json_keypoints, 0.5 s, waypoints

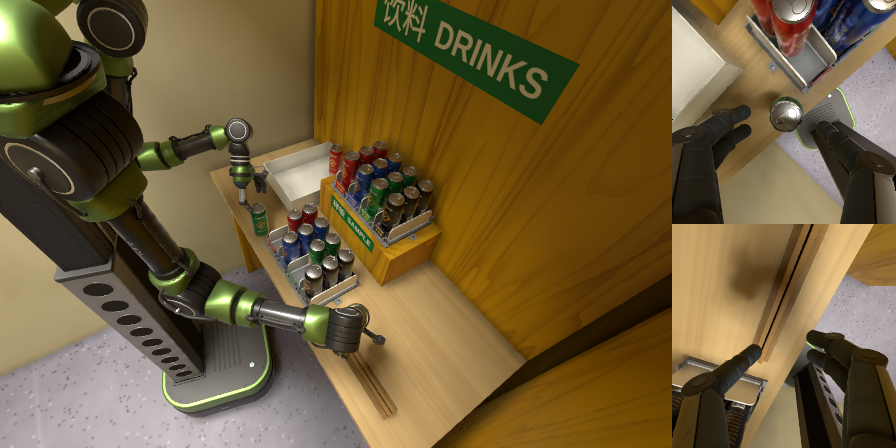R 475 -379 130, 0 -1 -100, -71 -70 1, 49, tips 0 -33 145, 12 32 146, -12 33 146. L 304 147 192, 21 -5 -98, -53 -85 -7, 72, tips 0 45 146, 12 -44 147, -12 -44 146. Base. Camera 293 -662 1010, 23 60 -77, 96 -29 6
{"right": {"points": [475.1, -378.7, 250.2, 499.0, -355.1, 130.0, 450.1, -403.6, 130.5], "thumb": [0.0, -33.4, 145.1], "index": [11.5, 32.5, 146.2], "middle": [-11.5, 32.6, 146.2]}, "left": {"points": [278.9, 153.3, 309.0, 279.8, 108.0, 188.7, 328.2, 186.1, 194.9], "thumb": [0.0, 45.2, 145.8], "index": [11.5, -44.0, 146.6], "middle": [-11.5, -44.0, 146.4]}, "base": [0.0, 0.0, 0.000]}

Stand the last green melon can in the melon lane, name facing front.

{"right": {"points": [474.5, -378.7, 250.4, 498.6, -354.9, 130.2, 449.4, -403.8, 130.7], "thumb": [0.0, -33.7, 145.2], "index": [11.5, 32.7, 146.1], "middle": [-11.5, 32.9, 146.1]}, "left": {"points": [242.6, 165.9, 297.7, 262.2, 141.3, 172.9, 342.6, 153.2, 217.8], "thumb": [0.0, 45.1, 145.9], "index": [11.5, -44.4, 146.6], "middle": [-11.5, -45.0, 146.3]}, "base": [0.0, 0.1, 0.000]}
